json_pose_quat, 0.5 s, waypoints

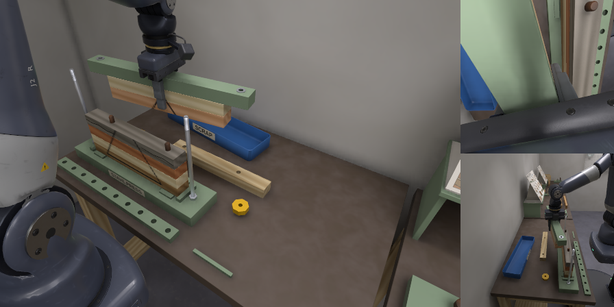R 453 123 1023, 1 0 -100, -98 -18 -1, 40. Base. Camera 26 -363 1363, 64 45 -62, 58 -81 2
{"arm": {"position": [0.453, 0.123, 1.023], "rotation": [0.002, -0.770, 0.638, -0.002], "gripper": 0.040}, "base": [0.000, 0.000, 0.000]}

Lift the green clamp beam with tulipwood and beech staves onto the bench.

{"arm": {"position": [0.517, -0.057, 0.969], "rotation": [-0.001, -0.833, 0.554, -0.005], "gripper": 0.000}}
